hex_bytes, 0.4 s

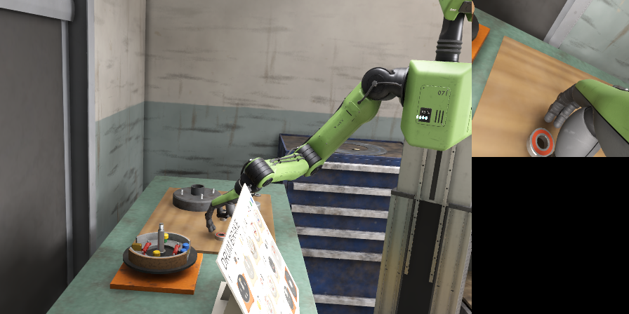R -11 521 1276, 0 100 0, -89 0 45, 51, tips 15 14 124, 24 80 126, 6 80 125, -10 40 66. Base. Camera 1380, 1 22 97, 100 -6 0

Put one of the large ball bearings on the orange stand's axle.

8078008998057F573979D800800800800800800800800800800800800800800800
